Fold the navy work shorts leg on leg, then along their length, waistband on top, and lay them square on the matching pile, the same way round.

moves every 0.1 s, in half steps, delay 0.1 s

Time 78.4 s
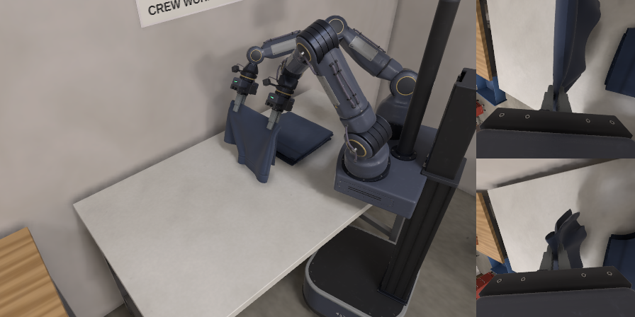C539 R492690568465588467564548560008e588621596 L524690533464587467564549559008e552591489

R527526522 L526528520498500501500
R529526523499500502500 L527528524497498503500e484520542
R530528525497500503500 L530528525e487520545
R533526528497500503500 L532528526499500502500e492520548
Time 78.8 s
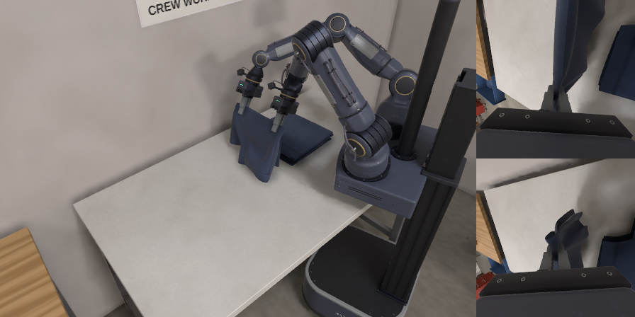C539 R497696572464587467564549559008e592621601 L529696537463586465563550559008e550594497

R535526530497498503500 L535526528497502503500
R535522530497498505500 L537522529497500505500
R536520532497500505500 L538520531497500505500
R538514531497500505500 L538516533497500503500
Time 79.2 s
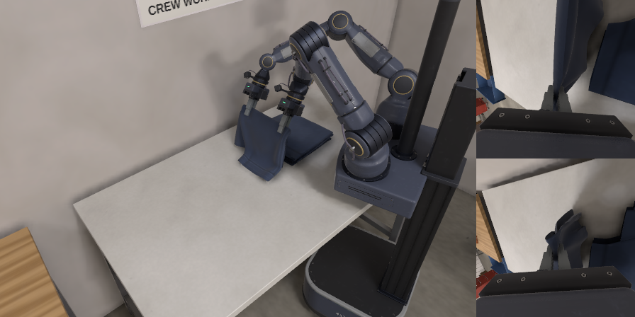C539 R503702578462585464562552558008e597621608 L536702543461585464562553558008e550598507

R540512533497500503500 L540514533497500503500
R541510534497500503500 L540512533
R541508534497500503500 L541508534497500505500
R541508534497500503500 L541508534
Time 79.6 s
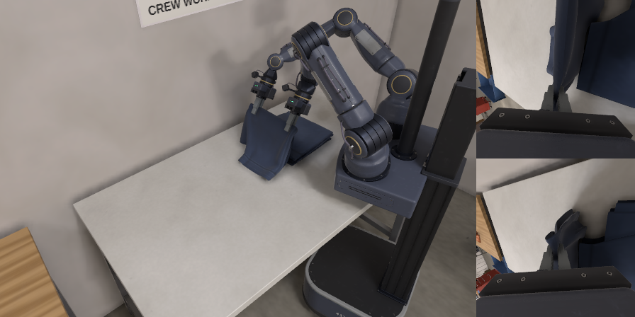C539 R511705586460583463561555557008e604621615 L543705550460583463561555557008e552601517

R540508533497500505500 L541510534497500503500
R538510531497498505500 L538510531497500503500
R535510528497498505500 L535512528497500505500
R533512528495500504500 L534512526497500505500
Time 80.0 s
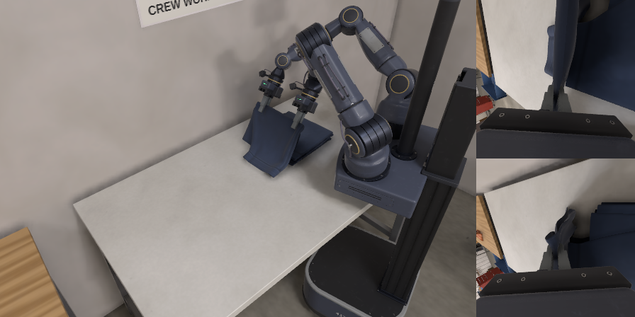C539 R519707593457582461559558556008e611621621 L551707558457581460560558555008e556605526

R532514526495500504500 L532514526495500505500e517528541
R530514525495500505500 L530514525
R527514522497500505500 L527514522497500503500
R524512520497500505500 L526512518497500505500
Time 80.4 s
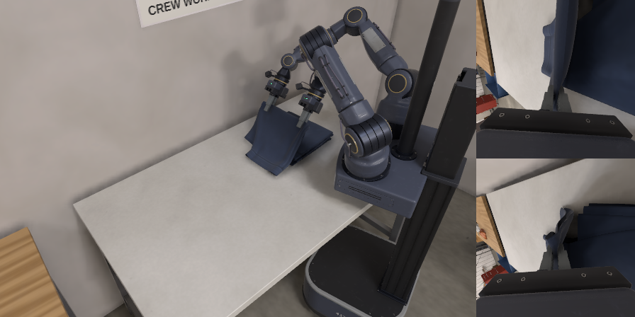C539 R525710599455579458558561554008e618624627 L557710563455579458558561554008e560610534

R523512516 L523512516497500505500
R521512517497500503500 L521512515497500503500
R516508512497500503500 L518510512497500503500
R510504508 L512506507
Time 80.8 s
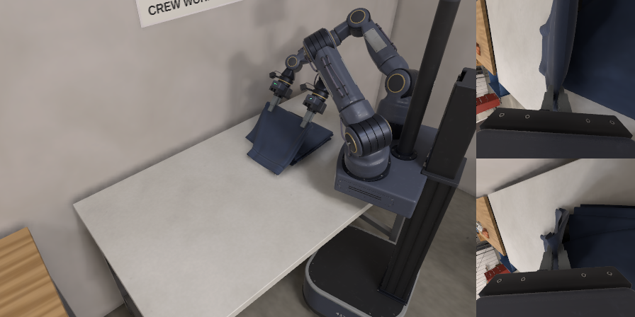C539 R529713603453577457557564552008e623626631 L561713567453577456556564552008e565614540

R504500501
hold
R501498498
hold
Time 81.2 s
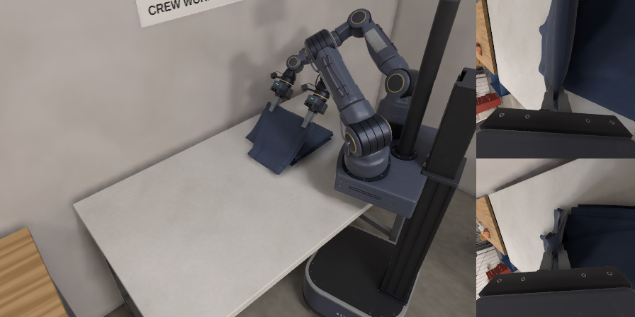C539 R530714603453577456556564552008e625628632 L562714568452576456556565552008e566616542

hold
hold
L499498496
hold
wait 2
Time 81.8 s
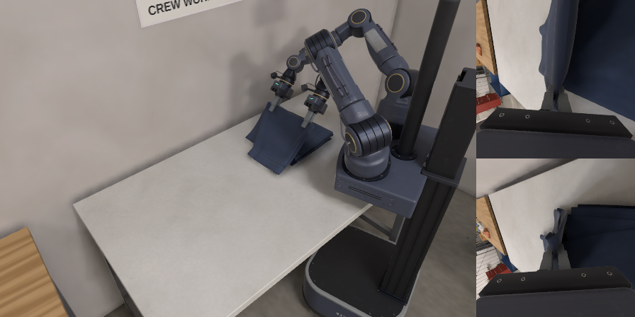C539 R530714603453577456556564552008e625627632 L562714568452576456556565552008e566615542

R507502502499500502500 L507504502
R513506509 L515508508499498502500
R518510514497500505500 L520510513497498503500
R521512515497498505500e527528522 L523510515497500505500
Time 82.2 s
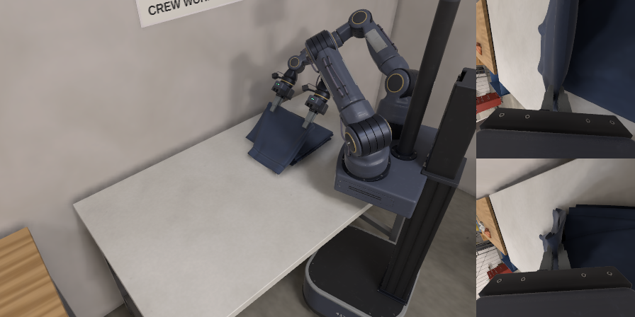C539 R532715605452576456556565552008e626628633 L564715569452575455555566552008e567617543

R523514515497498505500 L523514515497500505500
R525514516495500505500 L526516518497500505500
R526514518495500505500 L526516518495500505500
R526516520495500505500 L528516519495500505500
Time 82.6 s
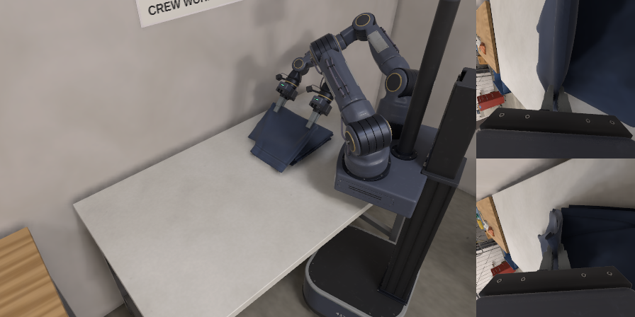C539 R536718608449573454553569550008e632633637 L568718573450573453553569550008e572622548

R526516520495500505500 L528516519495500505500
R526518520495500505500 L528516519495500505500
R526516518493500506500 L528518517495500505500
R526518518494500508500 L528518519495500505500e527542522
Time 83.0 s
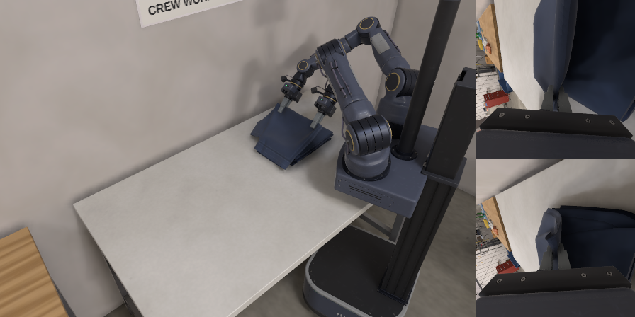C539 R542722613447569451551572547008e638639640 L574722578447569450550573547008e578628553

R526516520496500507500 L526516518495500505500
R526516520495500505500 L526516518495500505500
R524516518495500505500 L526516518495500505500
R524518518495500505500 L524518518495500505500
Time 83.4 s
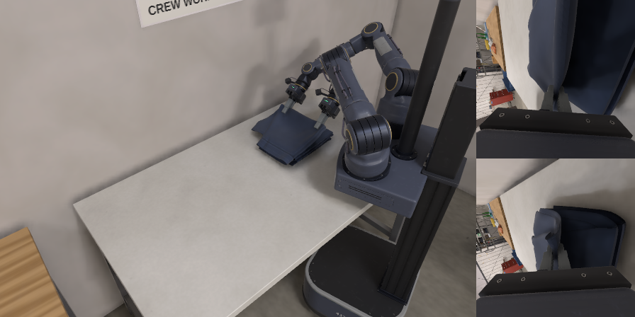C539 R547725617444565448548576544008e645645643 L579725582445565448547576545008e584636558

R521516517495500505500 L523516516497502505500
R519512516497500505500 L521514515497500505500
R518512514497500505500 L518512514497500505500
R518512514497500505500 L516514512495500505500
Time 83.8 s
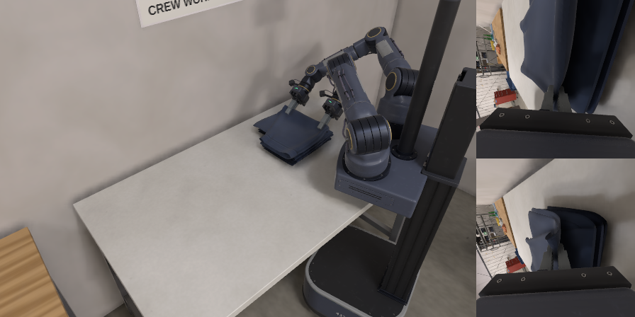C539 R551729621442561447545579542008e651651644 L583729586443561446545579542008e591644560

R516512512495500504500 L513512511
R513510511497500503500 L513510509497500503500
R511508509497500503500 L510508508
R510508508499500502500 L510508506499500502500
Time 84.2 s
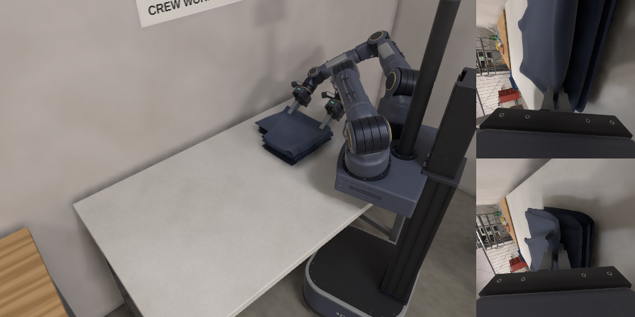C539 R553731624440558445542581540008e654656645 L586731589441558444543581540008e596651562

L507506504
R505504503
L504502499
hold
hold
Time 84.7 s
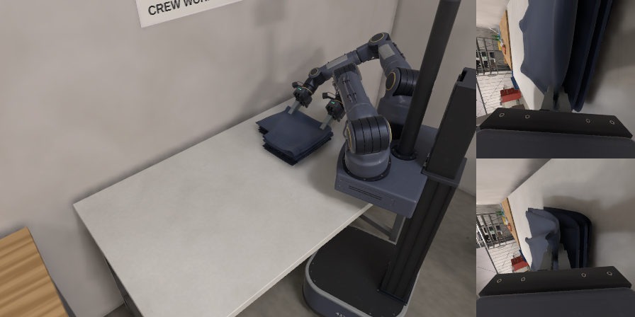C539 R554732625440557444541582539008e656658645 L587732590440557444541582539008e598654562

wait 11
R502502499
hold
R502500499502500499509 L501500498500500500509
R502496499 L501496498
R502492499501500498510 L503492497501502498510
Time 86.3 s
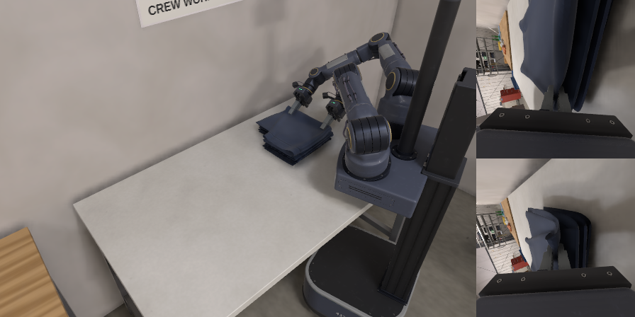C539 R555732625440557444541582539008e656658645 L587732590440557444541582539008e598654562

R501490498501500498504 L503490495501502498506
R504494499 L501488496502500499508
R501492496 L501490498500500500500
R500490494499500498506 L499490496500500500507
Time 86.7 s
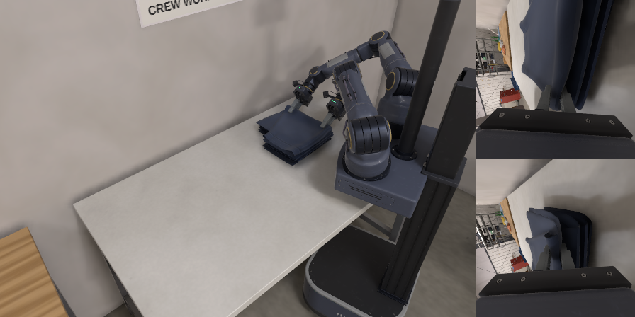C539 R555730625440558444542582539018e656656645 L587730590440558445542582539018e598652562

R498490494 L499492496
R499492496502500499515 L497492497500500500508
R499494496 L499494496
R501494498 L499496496
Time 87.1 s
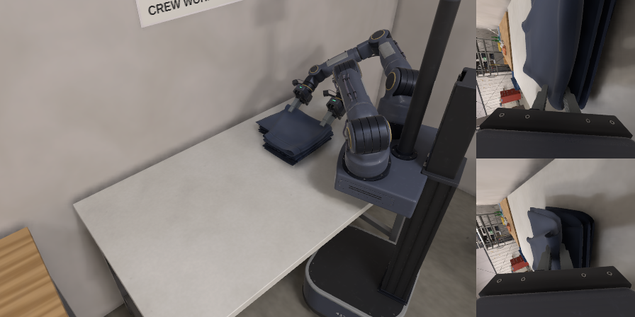C539 R555729625440558445543581540014e655654645 L587729590440558444542582539030e598651562

R502496499 L502496499502500499500
R507498504501500498500 L507498504503500497500
R513498509503500497500 L515498508503500497500
R518498514503500497500 L518500512503500497500
